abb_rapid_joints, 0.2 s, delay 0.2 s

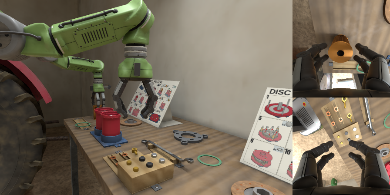R joints 20 -11 69 52 124 142 128, 484 -346 999, 0 0 -100, 91 -41 0, 39, tips 18 -27 147, 18 27 146, -18 28 146, -18 -28 146. L joints 17 29 31 24 32 -102 105, 606 355 889, 0 0 -100, 0 -100 0, 71, tips 19 43 147, 18 -44 147, -18 -44 147, -18 44 147. Torso joints 819. Base. Camera 245 -764 1109, 55 83 -14, 84 -55 2
T_ROB_R: MoveAbsJ [20.5,-11.2,69.3,52.0,124.4,142.4,127.9], vmax, fine, tool0;
T_ROB_R: g_MoveTo 38.8;
T_ROB_R: Set_thumb [18.1,-27.4,146.5];
T_ROB_R: Set_index [18.4,27.4,146.2];
T_ROB_R: Set_middle [-18.4,27.9,146.4];
T_ROB_R: Set_ring [-18.4,-27.8,146.2];
T_ROB_L: MoveAbsJ [16.8,29.0,31.4,24.4,31.7,-101.8,104.8], vmax, fine, tool0;
T_ROB_L: g_MoveTo 71.1;
T_ROB_L: Set_thumb [18.7,43.4,146.6];
T_ROB_L: Set_index [18.4,-43.7,146.7];
T_ROB_L: Set_middle [-18.4,-43.7,146.7];
T_ROB_L: Set_ring [-18.4,43.6,146.6];
Set_torso [818.6];
Set_base [0.0,0.0,0.0];

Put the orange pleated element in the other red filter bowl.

T_ROB_R: MoveAbsJ [20.5,-11.1,69.2,51.9,124.4,142.4,127.9], vmax, fine, tool0;
T_ROB_R: g_MoveTo 38.9;
T_ROB_R: Set_thumb [18.0,-27.5,146.5];
T_ROB_R: Set_index [18.4,27.5,146.1];
T_ROB_R: Set_middle [-18.4,27.6,146.3];
T_ROB_R: Set_ring [-18.4,-28.3,146.1];
T_ROB_L: MoveAbsJ [16.8,28.9,31.4,24.4,31.7,-101.8,104.7], vmax, fine, tool0;
T_ROB_L: g_MoveTo 60.6;
T_ROB_L: Set_thumb [18.7,37.3,146.6];
T_ROB_L: Set_index [18.4,-37.7,146.7];
T_ROB_L: Set_middle [-18.4,-37.7,146.7];
T_ROB_L: Set_ring [-18.4,37.7,146.6];
Set_base [0.1,0.0,0.0];
